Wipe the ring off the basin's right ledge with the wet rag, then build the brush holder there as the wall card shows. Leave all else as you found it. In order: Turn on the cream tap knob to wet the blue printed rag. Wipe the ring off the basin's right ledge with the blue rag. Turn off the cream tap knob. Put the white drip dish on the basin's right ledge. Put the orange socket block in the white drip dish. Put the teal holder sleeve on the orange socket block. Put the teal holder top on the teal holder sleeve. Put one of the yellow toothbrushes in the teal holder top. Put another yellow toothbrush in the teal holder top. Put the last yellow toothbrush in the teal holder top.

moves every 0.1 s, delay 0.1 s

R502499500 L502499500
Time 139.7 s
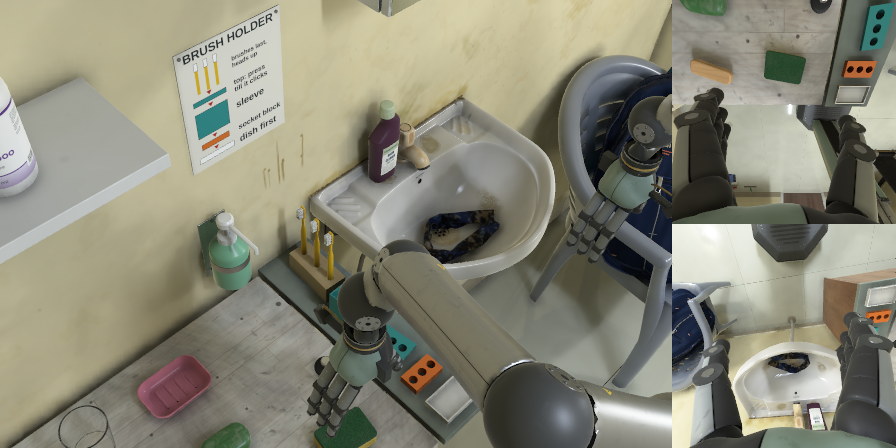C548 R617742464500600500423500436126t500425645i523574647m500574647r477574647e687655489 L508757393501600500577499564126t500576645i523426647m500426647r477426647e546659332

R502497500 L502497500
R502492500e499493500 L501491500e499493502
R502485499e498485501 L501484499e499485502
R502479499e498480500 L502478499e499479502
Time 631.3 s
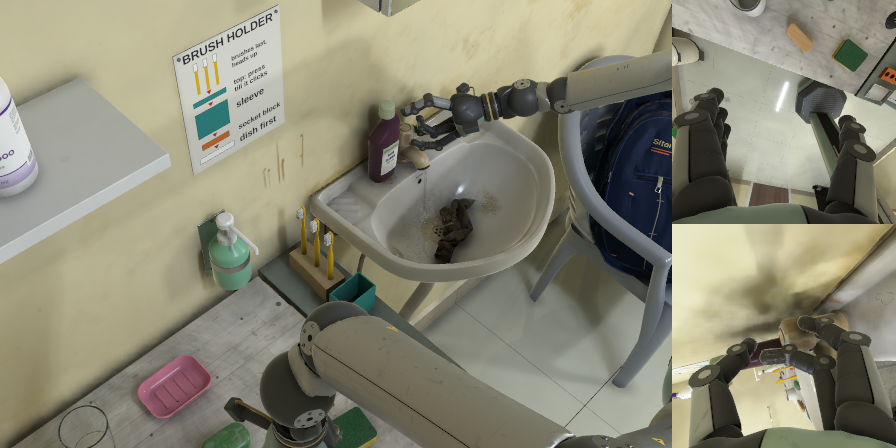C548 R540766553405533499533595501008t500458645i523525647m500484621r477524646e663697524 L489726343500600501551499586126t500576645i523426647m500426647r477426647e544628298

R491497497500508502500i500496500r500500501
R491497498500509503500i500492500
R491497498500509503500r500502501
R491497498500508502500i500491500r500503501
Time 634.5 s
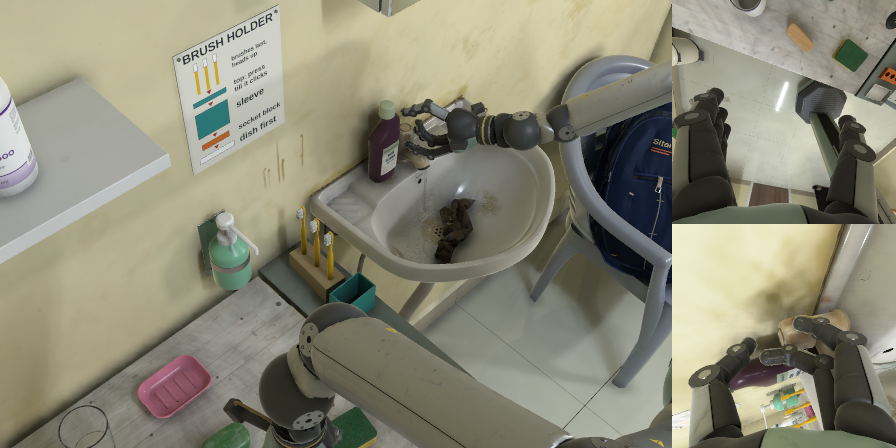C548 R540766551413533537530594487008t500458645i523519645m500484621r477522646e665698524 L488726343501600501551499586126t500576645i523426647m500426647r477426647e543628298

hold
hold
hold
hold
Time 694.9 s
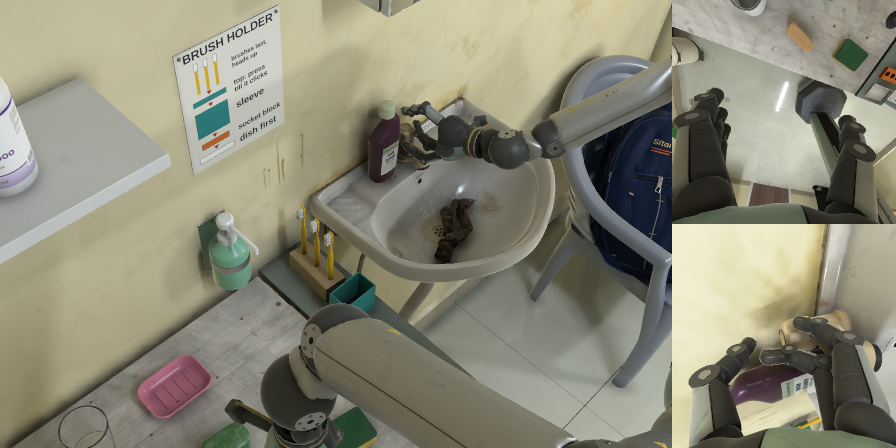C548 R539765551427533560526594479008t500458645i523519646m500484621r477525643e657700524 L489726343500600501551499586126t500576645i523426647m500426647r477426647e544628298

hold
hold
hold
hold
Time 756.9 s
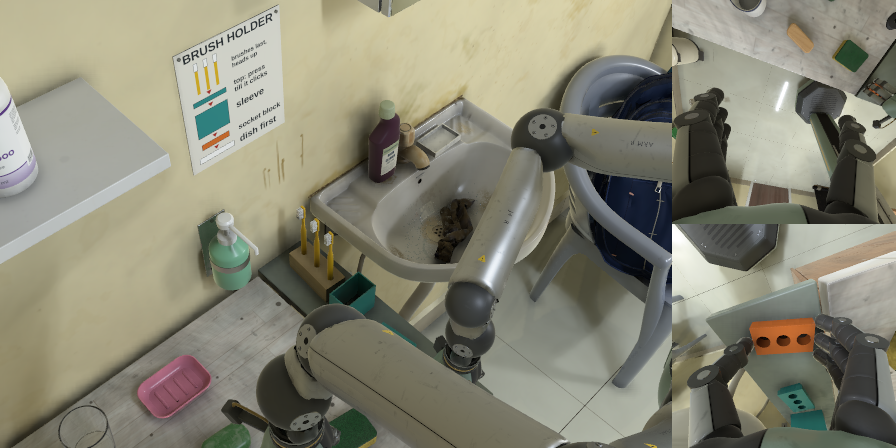C548 R550806416496600506413500450071t500454645i523542647m500543647r477543647e580697469 L488726343501600501551499586126t500576645i523426647m500426647r477426647e544628298

Ri500501500m500500499r500495500
Ri500501500m500501500r500495500
Rr500495500
Rt500503500i500498500m500498500r500499499
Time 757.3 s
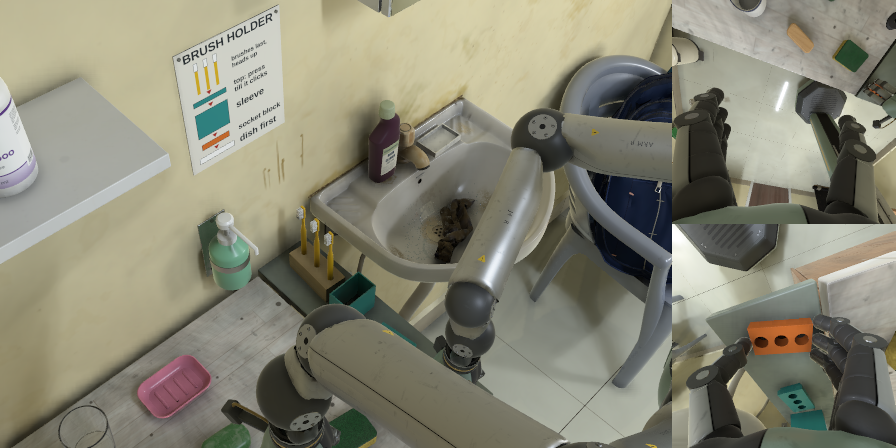C548 R550806416496600506413500450071t500452645i523541647m500541646r477539647e580697469 L488726343501600501551499586126t500576645i523426647m500426647r477426647e544628298

Rt500507500i500496500m500496500r500498500
Rt500511499i500494499m500494499r500497499
R502495500m500494499r500496499
R502487501t500511499i500494499m500493499r500494499
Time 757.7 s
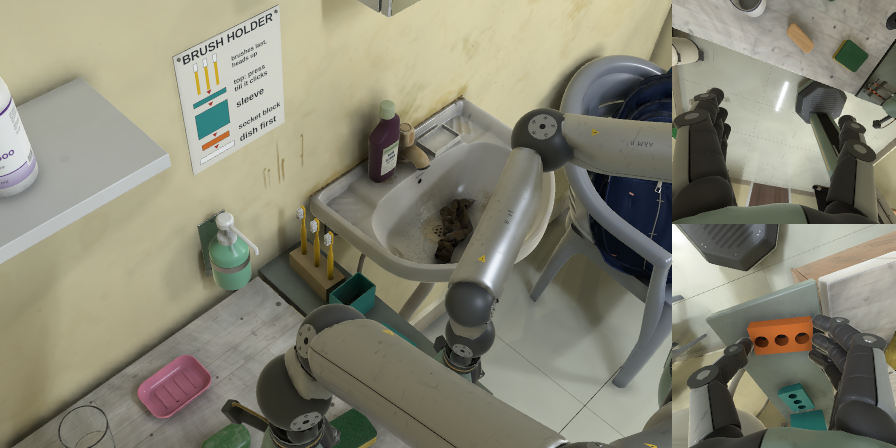C548 R550806416496600506413500450068t500454645i523540647m500540647r477537647e580697469 L488726343501600501551499586126t500576645i523426647m500426647r477426647e544628298

R502478508i500493499m500492499e501484508
R504472519500499500500r500497500e505478518
R505471532500498500500i500492499m500491499r500499500e512477530
R507472543500498500500e517477536
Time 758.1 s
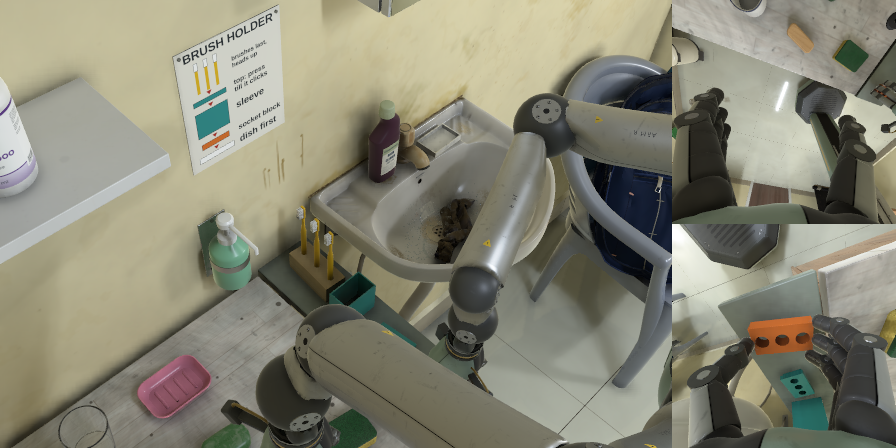C548 R550797420496600506414500449067t500455645i523540646m500540646r477533646e581691474 L488726343501600501551499586126t500576645i523426647m500426647r477426647e544628298

R507474548500497500500e521477539
R507475549500497500500e525479538
R507474548500497499500e526479534
R507474548500497499500e529479533
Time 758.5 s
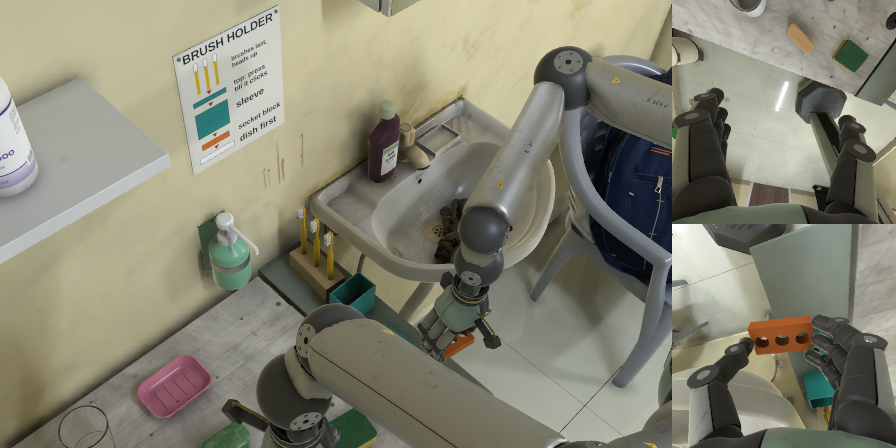C548 R552786440496600506416499446067t500455645i523539646m500540646r477533646e591681491 L488726343501600501551499586126t500576645i523426647m500426647r477426647e544628298

R507475548500498500500e530480529
R507476548500498500500
R507477550500497500500
R507483552500497500500
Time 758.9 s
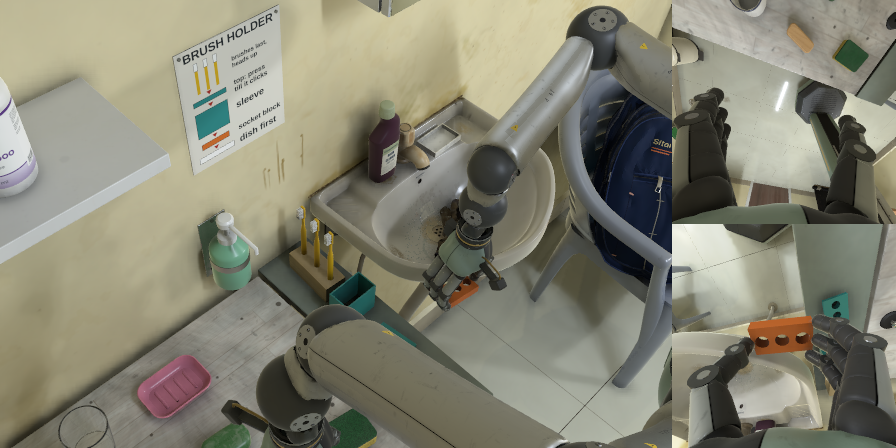C548 R555775461496600505418500443067t500455645i523539646m500540646r477533646e604672504 L488726343501600501551499586126t500576645i523426647m500426647r477426647e544628297

R506489554500498500500
R505494555500498500500e528493516
R504497555501497500500
R504498554501497500500
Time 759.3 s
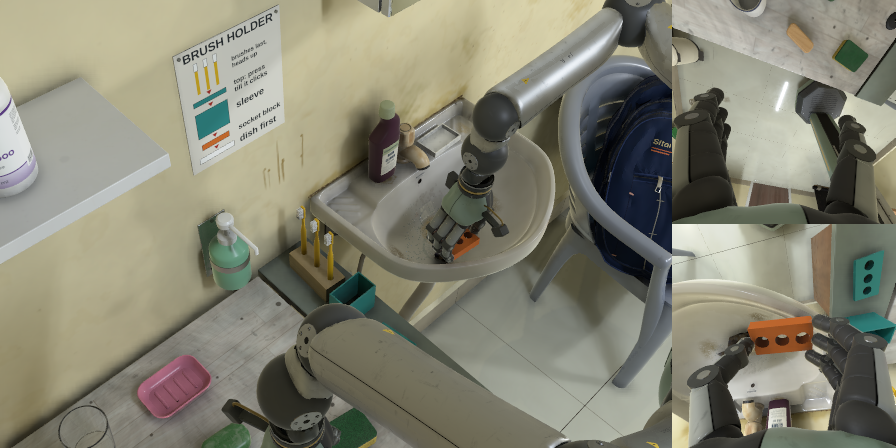C548 R557770484496600505420499440067t500455645i523539646m500540646r477533646e619668514 L488726343501600501551499586126t500576645i523426647m500426647r477426647e544628297

R504499554500498500500
R505499555501498500500
R505498554501497500500
R505498553500497500500e508499503
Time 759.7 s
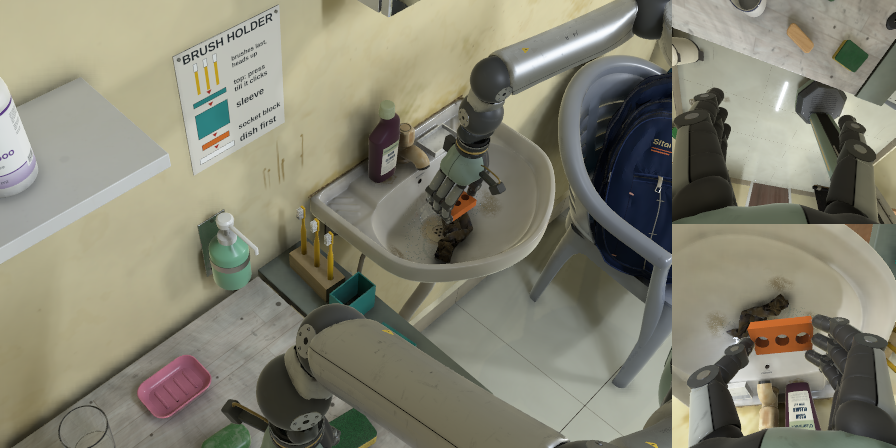C548 R558770508496600505423500436067t500455645i523539646m500540646r477533646e628669518 L488726343501600501551499586126t500576645i523426647m500426647r477426647e544628297

R505498554500497500500e506499502
R504498555e502502501
R504498554501498501500e496502499
R504498553501497500500e493505498
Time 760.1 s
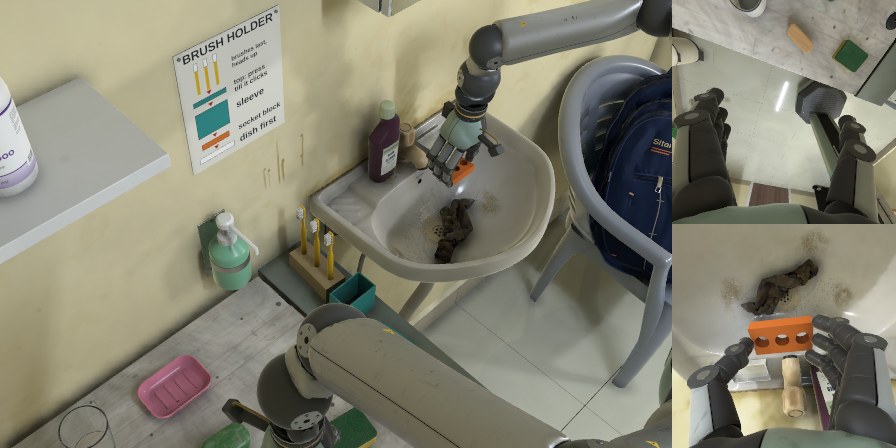C548 R560770532496600504425500433067t500455645i523539646m500540646r477533646e632669520 L488726343501600501551499586126t500576645i523426647m500426647r477426647e544628297

R501498553501497500500e485512496
R497500553500497500500
R493504544
R490510533501499500500
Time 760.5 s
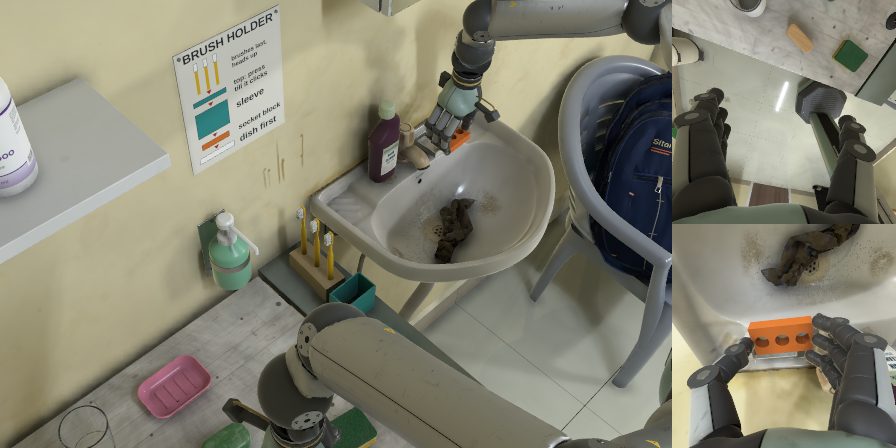C548 R560770555495600504428499430067t500455645i523539646m500540646r477533646e626672518 L488726343501600501551499586126t500576645i523426647m500426647r477426647e544628297

R492513519502499500500e468527482
R496511508
R500508502501500501500
R501503500
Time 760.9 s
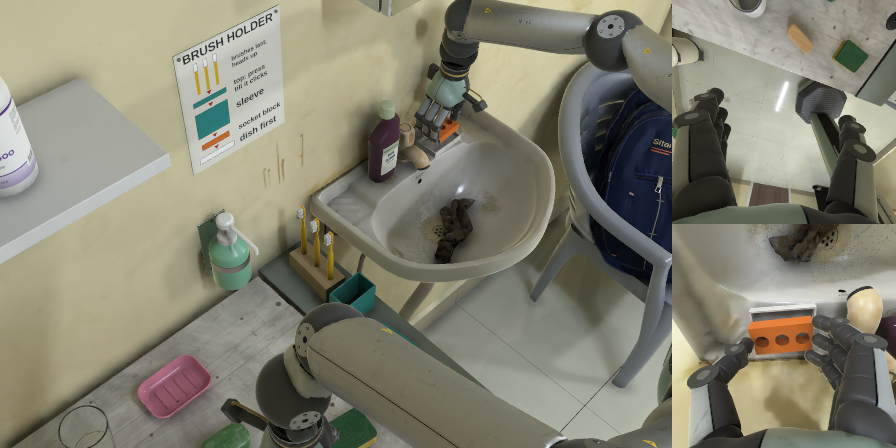C548 R556775565496600505430500429067t500455645i523539646m500540646r477533646e613681512 L488726343501600501551499586126t500576645i523426647m500426647r477426647e544628297

hold
R502500499
hold
hold
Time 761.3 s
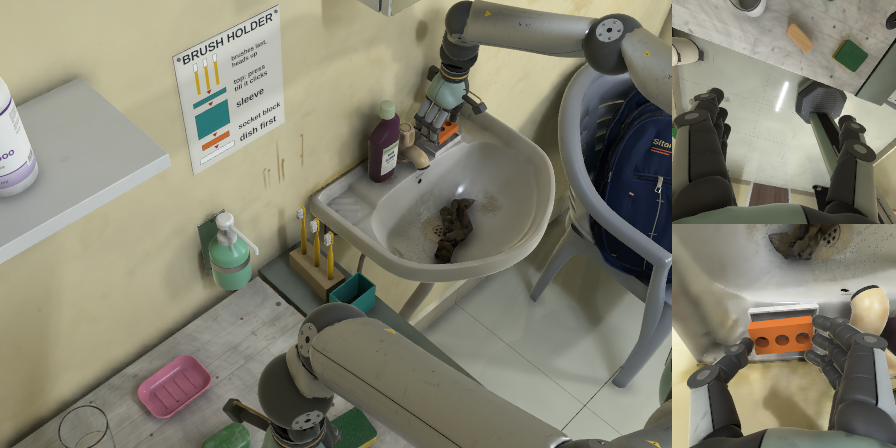C548 R556776565495600505430500429067t500455645i523539646m500540646r477533646e613682512 L488726343501600501551499586126t500576645i523426647m500426647r477426647e544628297

hold
hold
hold
R502498497
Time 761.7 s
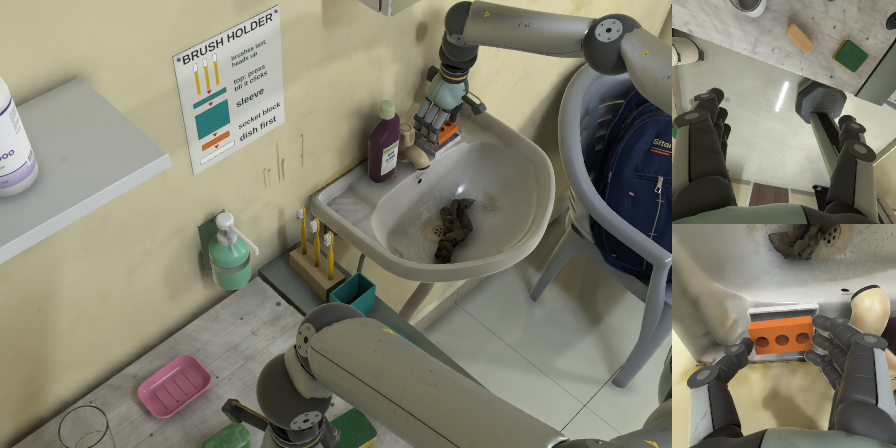C548 R556776565495600505430500429067t500455645i523539646m500540646r477533646e613682512 L488726343501600501551499586126t500576645i523426647m500426647r477426647e544628297

hold
R502499498
hold
hold
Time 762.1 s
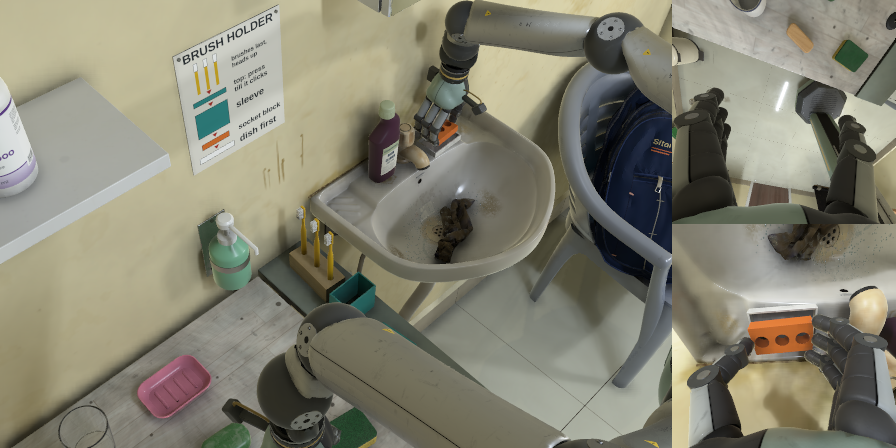C548 R556776565495600505430500429067t500455645i523539646m500540646r477533646e614682512 L488726343501600501551499586126t500576645i523426647m500426647r477426647e544628297

R502502498500502500500i500493500r500501501
R501505498501504501500
R500505498
R501504498501501501500
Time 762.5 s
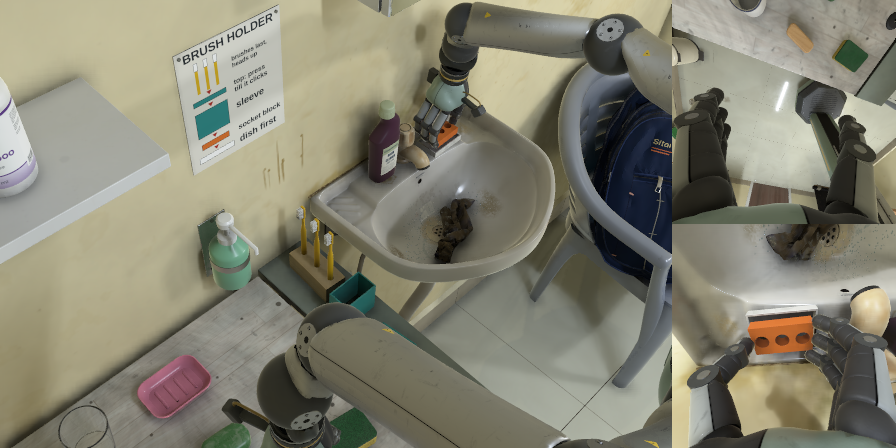C548 R556777565495600506428500431067t500455645i523539646m500540646r477533647e614683512 L488726343501600501551499586126t500576645i523426647m500426647r477426647e544628297

R502504498
R503504499
hold
hold
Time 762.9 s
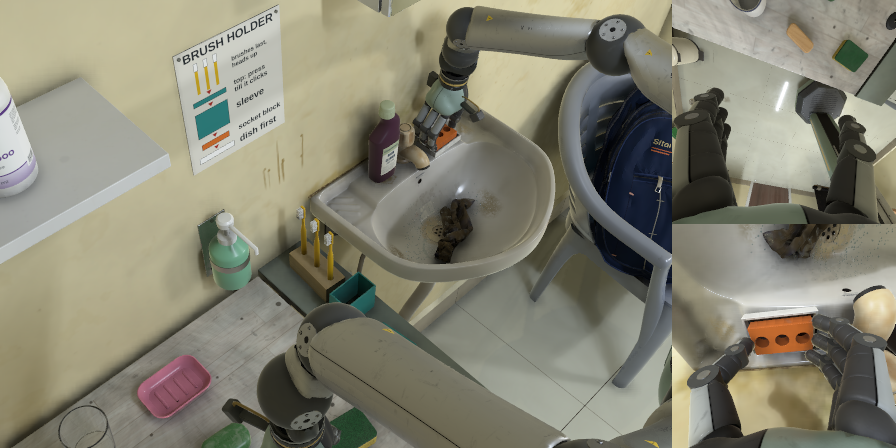C548 R556779565494600507427500432067t500455645i523539646m500540646r477533647e615683513 L488726343501600501551499586126t500576645i523426647m500426647r477426647e544628297

hold
Rt500508500i500494500m500494500
Rt500503500i500498500m500498500
Rt500499500i500501500m500501500
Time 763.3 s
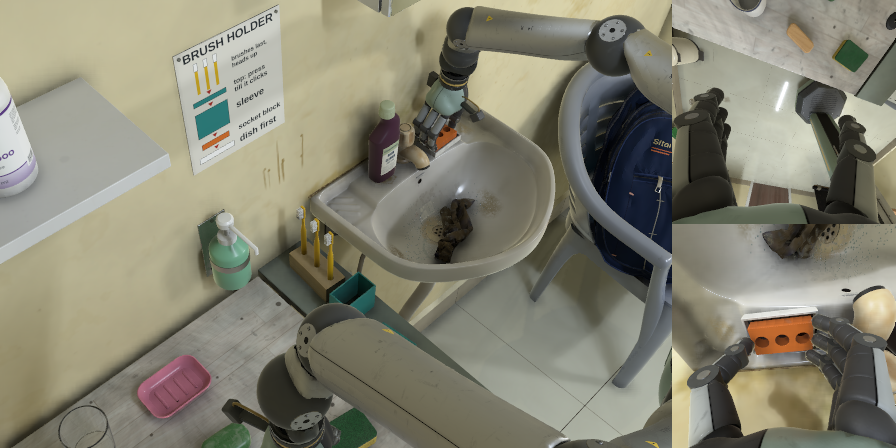C548 R556779565494600506427500432067t500455645i523539646m500540646r477533647e615684513 L488726343501600501551499586126t500576645i523426647m500426647r477426647e544628297

Rr500501500
Rt500499500i500501500m500501500r500502500
Rt500499500i500502500m500501500
Rt500497500i500504500m500503500r500504500
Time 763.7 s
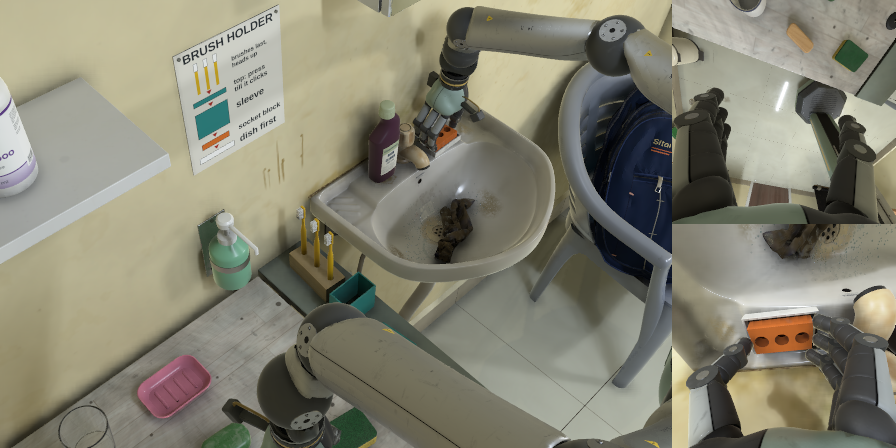C548 R556779565494600506427500432070t500453645i523540646m500541646r477534647e615684513 L488726343501600501551499586126t500576645i523426647m500426647r477426647e544628297

Rt500494500i500510501m500507500r500509500
Rt500491500i500515500m500510500r500515500
Rt500490500i500513500m500510500r500517500
Rt500494500i500507500
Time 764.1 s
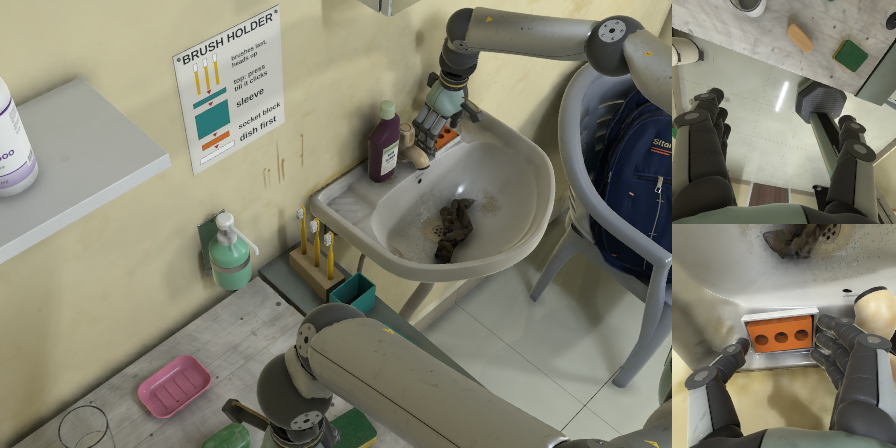C548 R556780565494600506427500432080t500449645i523548647m500547647r477542647e615684513 L488726343501600501551499586126t500576645i523426647m500426647r477426647e544628297

Rt500498500i500502500
hold
hold
hold
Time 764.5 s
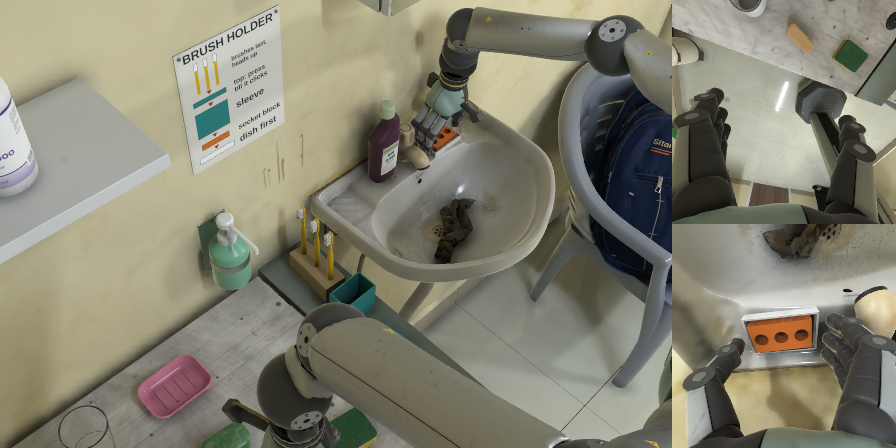C548 R556780565494600507427500432091t500444645i523555647m500553647r477554647e615684513 L488726343501600501551499586126t500576645i523426647m500426647r477426647e544628297

hold
R502498499
R502492499
R504484498
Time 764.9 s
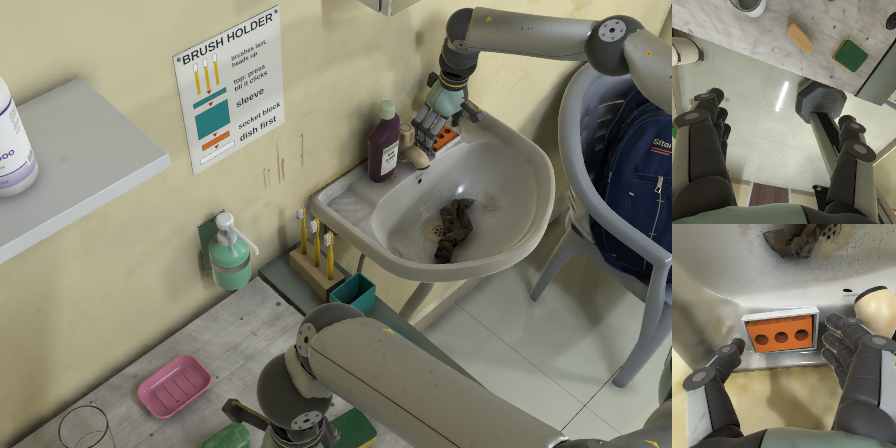C548 R556780565494600507427500432091t500444645i523554647m500553647r477554647e615684513 L488726343501600501551499586126t500576645i523426647m500426647r477426647e544628297

R510475493
R514471486
R514477473
R508489461
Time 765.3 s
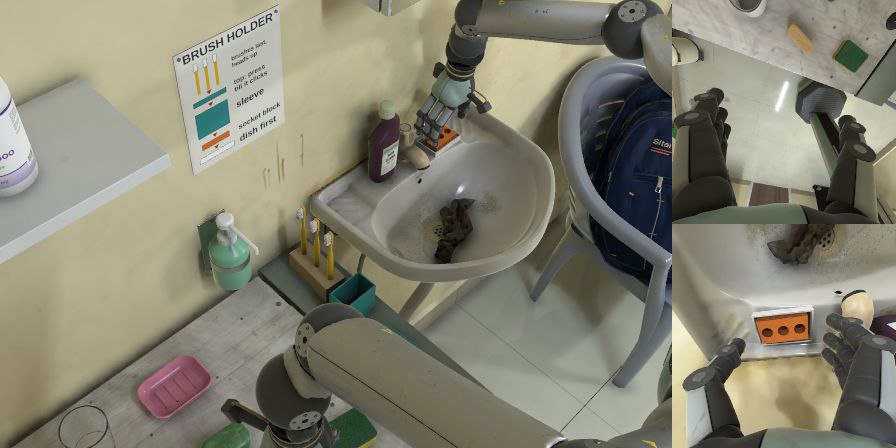C548 R559770562494600507427500432091t500444645i523554647m500553647r477554647e624676517 L488726343501600501551499586126t500576645i523426647m500426647r477426647e544628297

R495497454499499499500
R482501452
R475503451e481498492
R476503453
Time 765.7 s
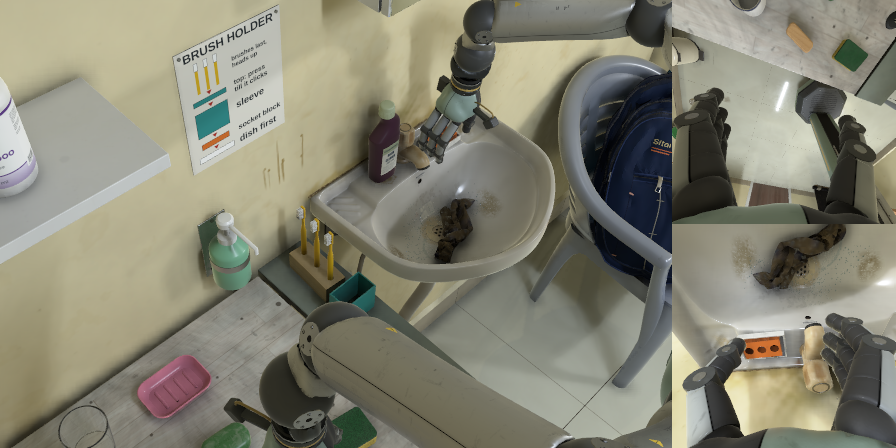C548 R557768544494600506428500431091t500444645i523554647m500553647r477554647e629674519 L488726343501600501551499586126t500576645i523426647m500426647r477426647e544628297

R477502453
R479503453499499500500
R478503453
R477503453
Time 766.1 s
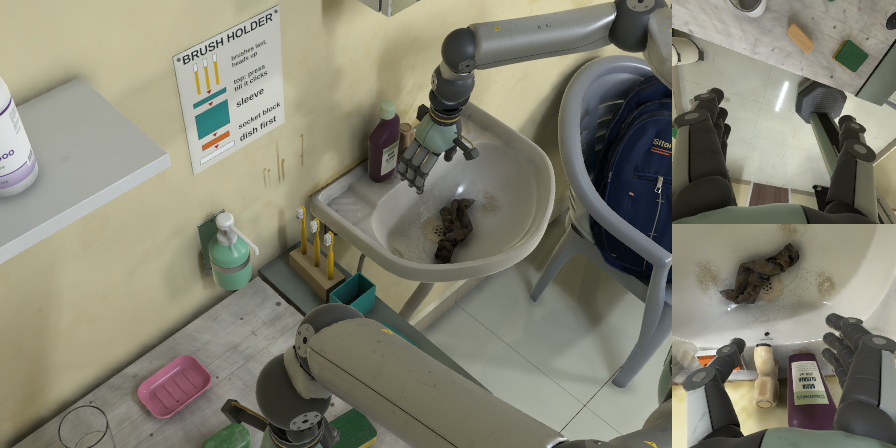C548 R546769523495600506428500431091t500444645i523554647m500554647r477554647e620674515 L488726343501600501551499586126t500576645i523426647m500426647r477426647e544628297

R476503453e470501481
R476503453e470500479
R476503453500499500500e468497475
R477503454e467499472
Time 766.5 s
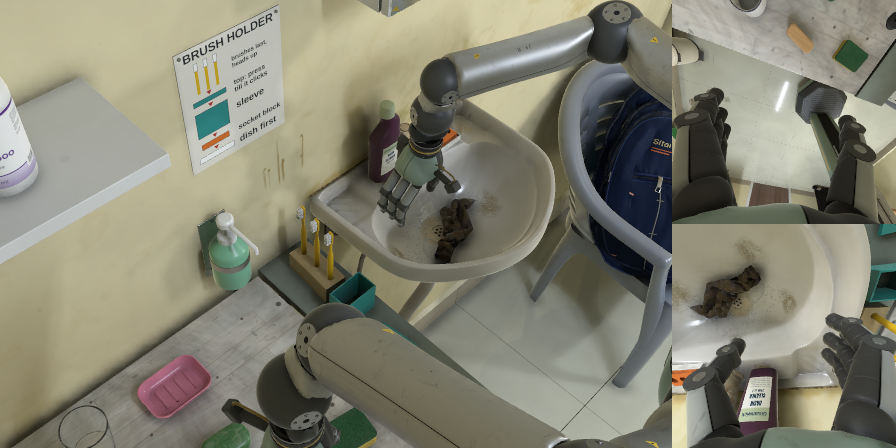C548 R535771503495600506428500430091t500444645i523554647m500554647r477554647e608675508 L488726343501600501551499586126t500576645i523426647m500426647r477426647e544628297

R477502455e469502471
R476504455499499500500e468506467
R473506457
R471509460
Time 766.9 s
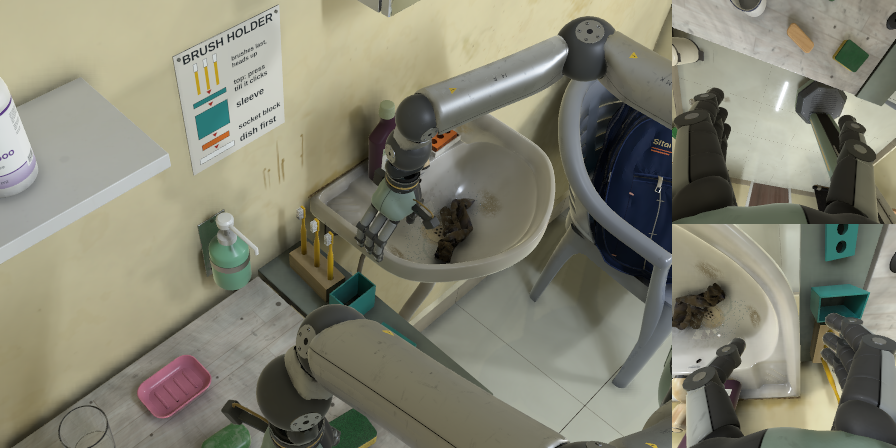C548 R524773483495600506429501430091t500444645i523554647m500554647r477554647e595675496 L488726343501600501551499586126t500576645i523426647m500426647r477426647e544628297

R472516466
R476522474
R485520485
R493515494
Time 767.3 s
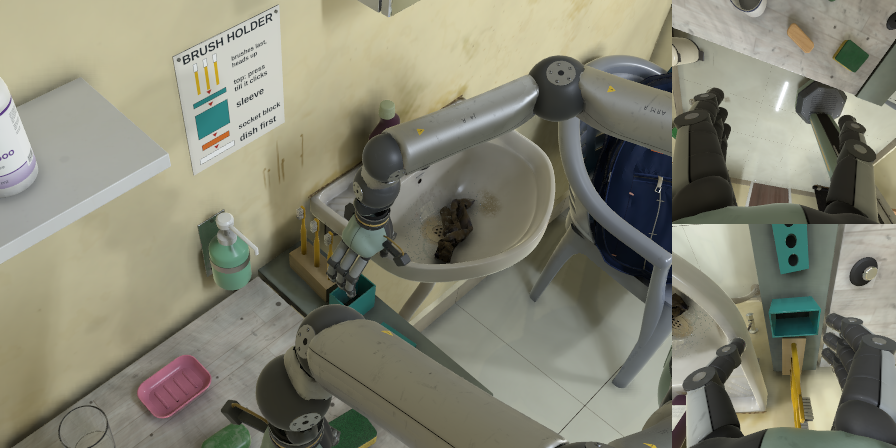C548 R512780468496600505429501430091t500444645i523554647m500554647r477554647e583682479 L488726343501600501551499586126t500576645i523426647m500426647r477426647e544628297

R499508500
R501503501
hold
hold
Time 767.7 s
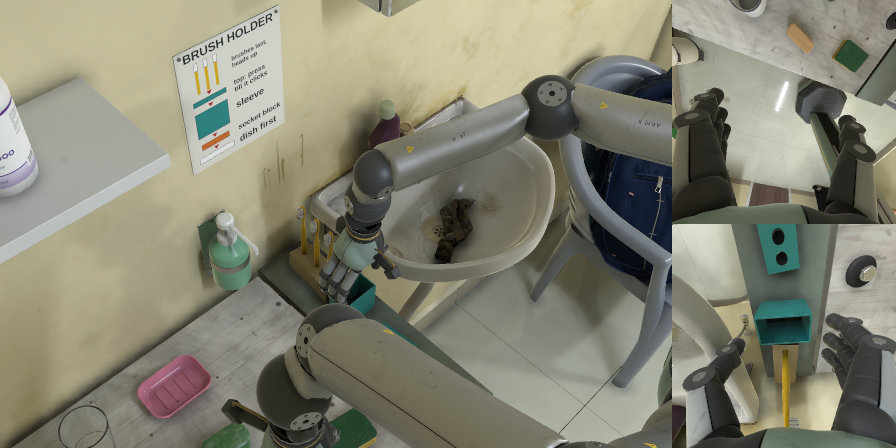C548 R509784466495600505429500429091t500444645i523554647m500554647r477554647e581685475 L488726343501600501551499586126t500576645i523426647m500426647r477426647e544628297

hold
hold
hold
R502499502
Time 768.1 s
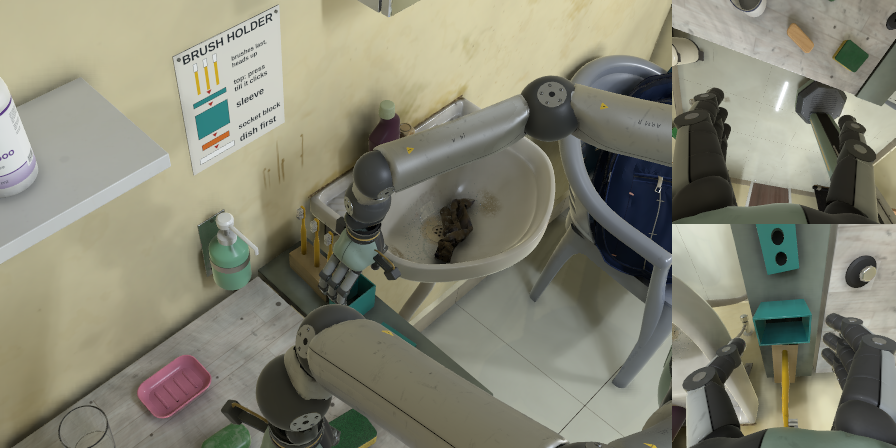C548 R509785466495600505429500429091t500444645i523554647m500554647r477554647e581685474 L488726343501600501551499586126t500576645i523426647m500426647r477426647e544628297

hold
hold
hold
R500506502500499500500
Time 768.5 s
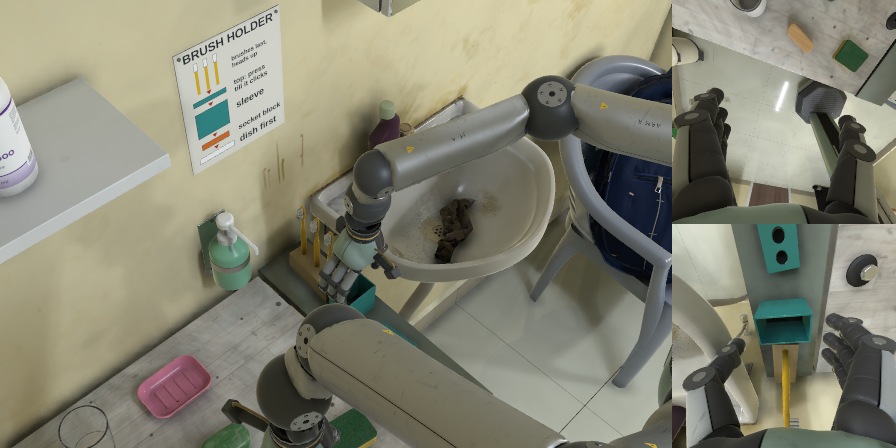C548 R509785467495600505429500429091t500444645i523554647m500554647r477554647e581685475 L488726343501600501551499586126t500576645i523426647m500426647r477426647e544628297

R499512504
R499518504
R500520503
R502519501
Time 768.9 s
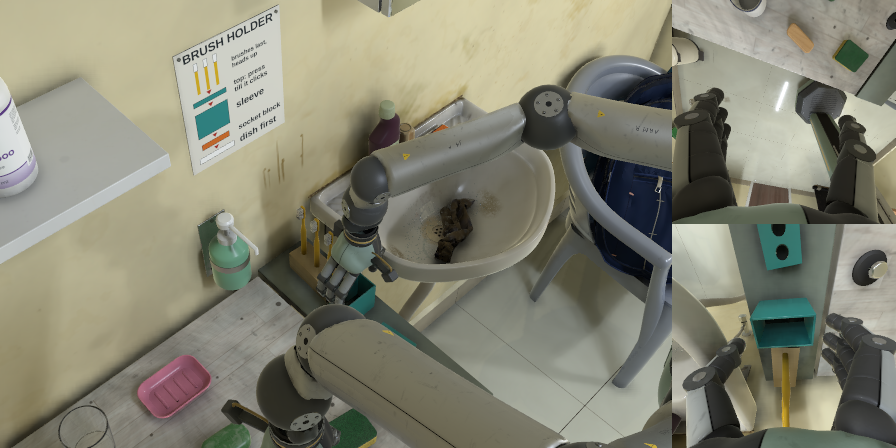C548 R508789468495600505430500429091t500444645i523554647m500554647r477554647e580689472 L488726343501600501551499586126t500576645i523426647m500426647r477426647e544628297

R502514501
R502507500
R502502500
hold
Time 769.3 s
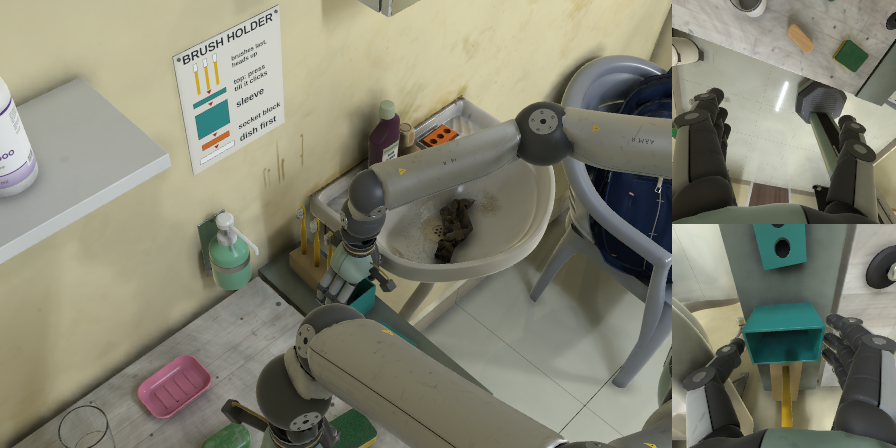C548 R508796468495600505430501429091t500444645i523554647m500554647r477554647e580694469 L488726343501600501551499586126t500576645i523426647m500426647r477426647e544628297

hold
Rt500504500i500498500m500498500r500499500
Rt500508500i500495500m500495500r500496500
Rt500507500i500495500
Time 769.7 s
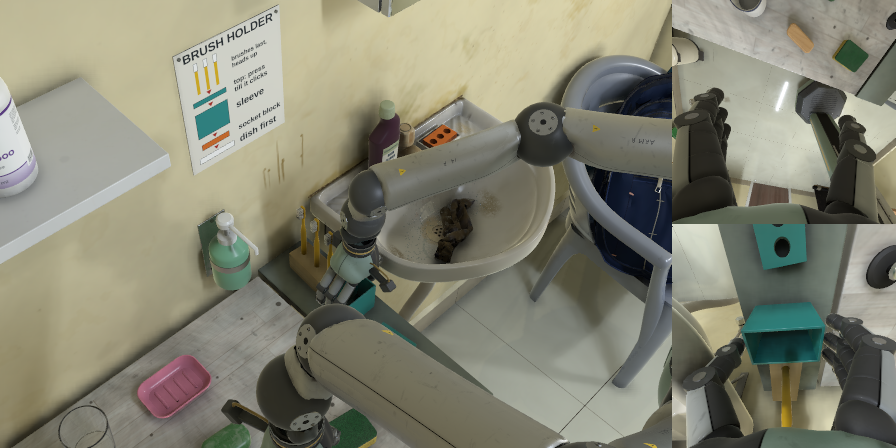C548 R508796468495600505430500429091t500445645i523554647m500553646r477554647e580694469 L488726343501600501551499586126t500576645i523426647m500426647r477426647e544628297

Rt500503500i500495500m500495500r500496500
Ri500495500m500495500r500496500
Ri500495500m500495500r500496500
Rt500501500i500495500m500495500r500496500
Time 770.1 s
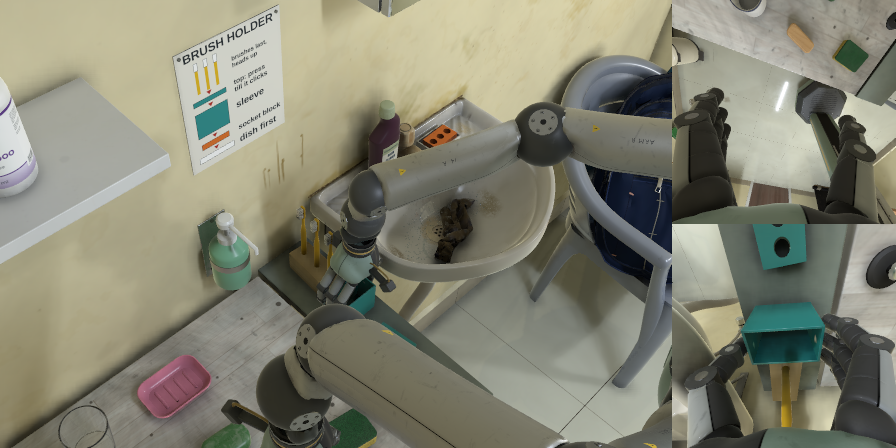C548 R508796468495600505430500429080t500450645i523549647m500548646r477550647e580694469 L488726343501600501551499586126t500576645i523426647m500426647r477426647e544628297

Rt500503500i500495500m500495500r500495500
Rt500499500i500495500m500500501r500495500
Ri500501500m500501500r500495500
Ri500501500r500495500
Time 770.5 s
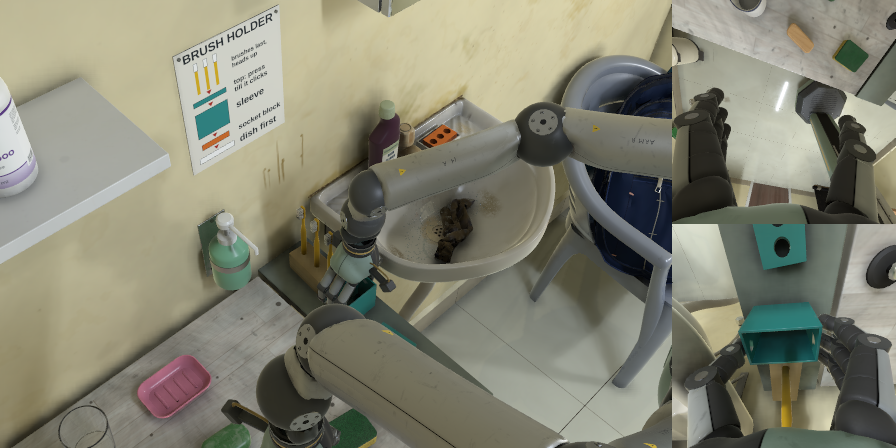C548 R508796468495600505430500429078t500449645i523545647m500545647r477545647e580694469 L488726343501600501551499586126t500576645i523426647m500426647r477426647e544628297

Rt500504500i500499500m500499500r500500499
Rt500510500i500495500m500496500r500498500
R503499500499500500500t500515500i500493500m500493500r500495500
Rt500516499i500492500m500493500r500492500
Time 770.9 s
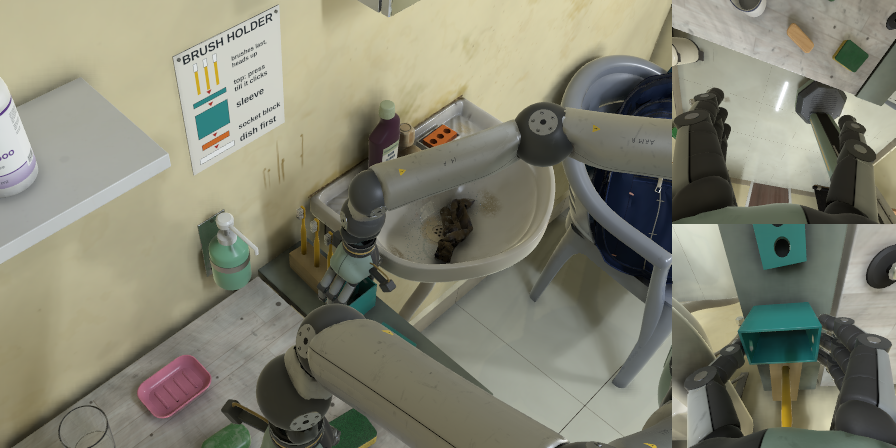C548 R508796468495600505430501429077t500450645i523545647m500545647r477544646e580694469 L488726343501600501551499586126t500576645i523426647m500426647r477426647e544628297

Ri500491499m500492499r500491499
R502497500
R502490500
R503481500i500491500m500493500r500492500
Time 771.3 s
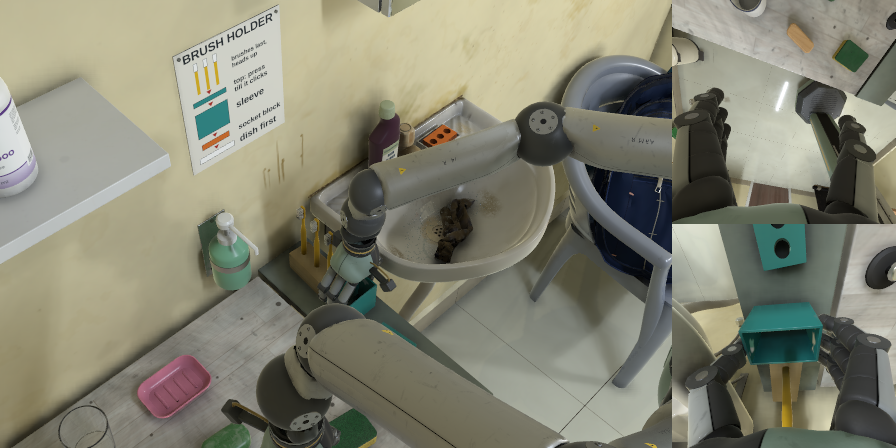C548 R508796468495600504430500429075t500451645i523544646m500544647r477543646e580694470 L488726343501600501551499586126t500576645i523426647m500426647r477426647e544628297

R506468500
R510456499e505469517
R515449499e509462520
R519447502e512465521
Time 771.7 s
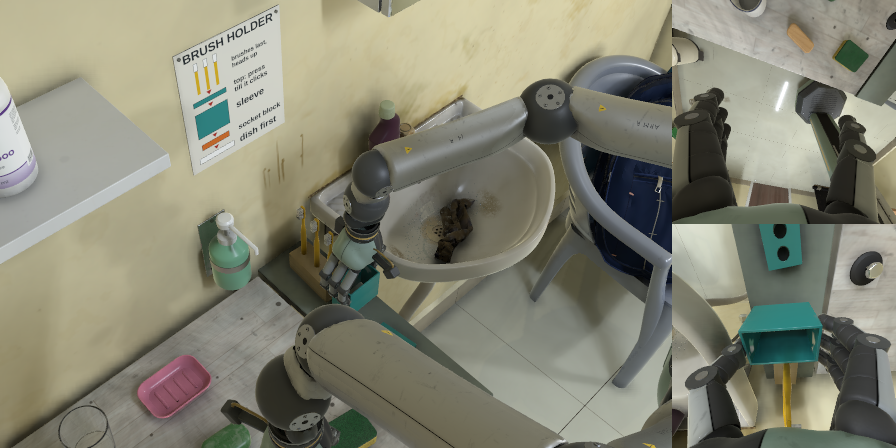C548 R509784468495600505430500429075t500451645i523544647m500544647r477543647e582685476 L488726343501600501551499586126t500576645i523426647m500426647r477426647e544628297

R523454514e518467526
R527465527e522468527
R529477539
R530486545
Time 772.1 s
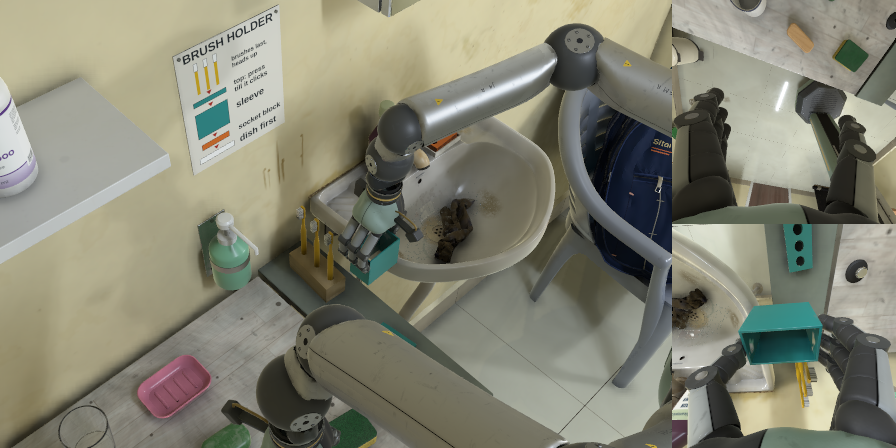C548 R518764473495600505430500429075t500451645i523544647m500544647r477543647e590669488 L488726343501600501551499586126t500576645i523426647m500426647r477426647e544628297

R530492548
R530495547
R530496547
R530497546e528496521
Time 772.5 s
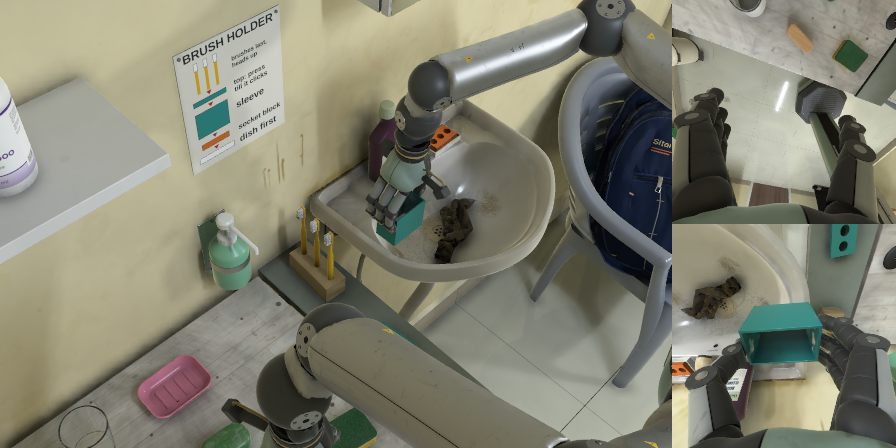C548 R531760494495600504430500429075t500451645i523544647m500544647r477543647e604665503 L488726343501600501551499586126t500576645i523426647m500426647r477426647e544628297

R531498547e528496519
R531497548e527498517
R531498548e527500516
R530498547e524501513
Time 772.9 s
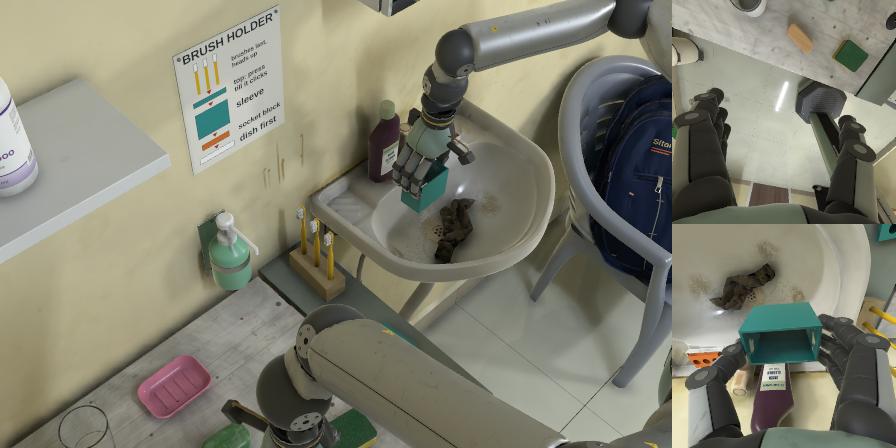C548 R544759514495600504430500429075t500451645i523544647m500544647r477543647e618664512 L488726343501600501551499586126t500576645i523426647m500426647r477426647e544628297

R530499546e522501511
R529498546501500500500e520505510
R525498549
R518499550
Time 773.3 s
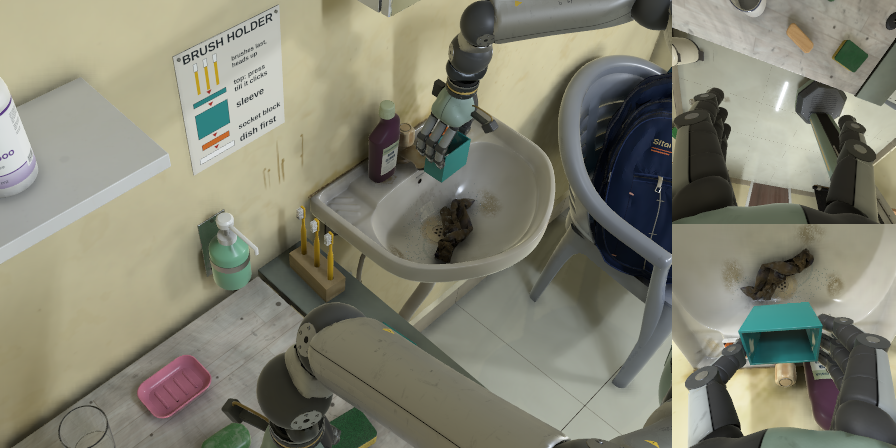C548 R556759535495600505430500429075t500451645i523544647m500544647r477543647e629664518 L488726343501600501551499586126t500576645i523426647m500426647r477426647e544628297

R506499552
R496501551
R490506540
R491511527
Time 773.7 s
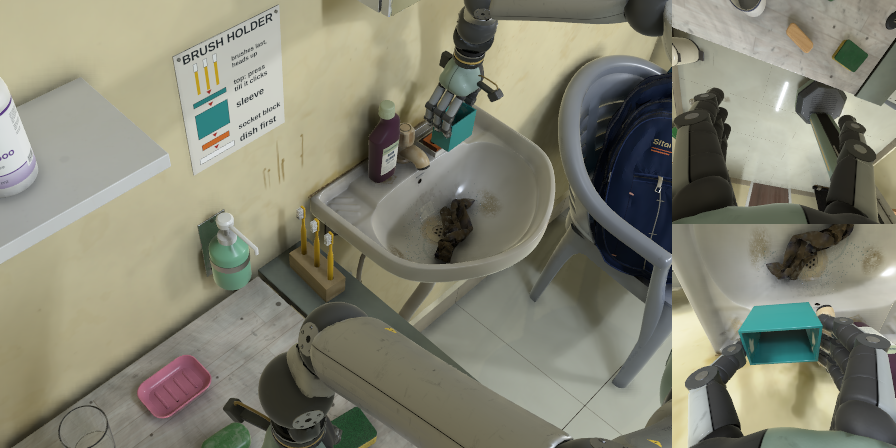C548 R560759557495600504430500429075t500451645i523544647m500544647r477543647e625668517 L488726343501600501551499586126t500576645i523426647m500426647r477426647e544628297

R494511514
R498508505
R501505501
R502502499
